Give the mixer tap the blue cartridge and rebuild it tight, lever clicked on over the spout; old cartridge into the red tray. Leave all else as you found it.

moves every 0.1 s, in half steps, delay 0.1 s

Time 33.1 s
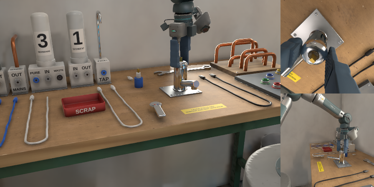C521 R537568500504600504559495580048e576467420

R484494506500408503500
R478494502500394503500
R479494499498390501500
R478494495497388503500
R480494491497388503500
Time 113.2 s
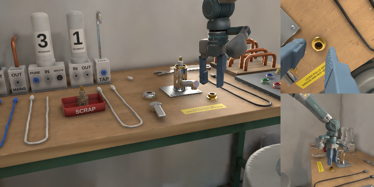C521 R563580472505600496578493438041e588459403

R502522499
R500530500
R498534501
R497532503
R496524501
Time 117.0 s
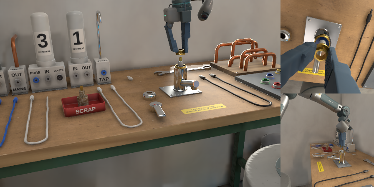C521 R536555496507600502597493524023e577464415

R504516502
R503524500
R502530499
R503530497
R503524497
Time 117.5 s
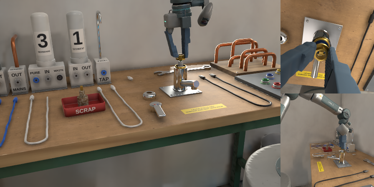C521 R536562496507600502597493524023e576465417

R503518497
R503514497
R503508497
hold
hold
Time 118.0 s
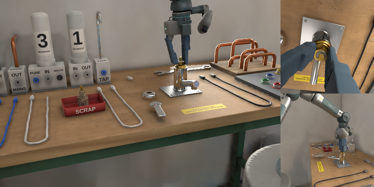C521 R536566496507600502597493524023e576466417

R502500496500516500500
R503500495500534500500
R501500492501564502500
R501500489501590502500
R497500487501604502500
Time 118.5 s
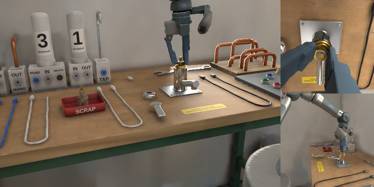C521 R537566495507600500599493489023e576466418

R495500488501610502500
R493500488501612502500
R490500490502614499500
R488500495502614499500
R486500496503614500500
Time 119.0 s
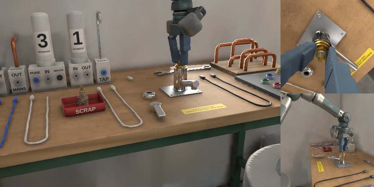C521 R535566493503600494542493410022e576466419

R486502499503614500500
R486502501503612500500
R487502506503612500500
R488502507503614497500
R489502512503614497500
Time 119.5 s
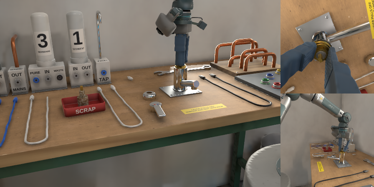C521 R532566492496600494443493418023e576466418

R492502512503612497500
R494502515504612499500
R497502515503612497500
R500502516503614497500
R503502516503614497500
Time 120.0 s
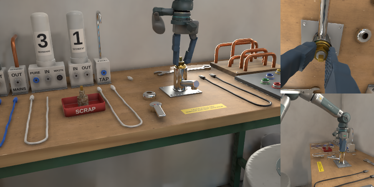C521 R531566495494600500401494509023e577466417

R507502515503612497500
R509502514503612497500
R512502511503612497500
R513502510503612497500
R515502506503614497500
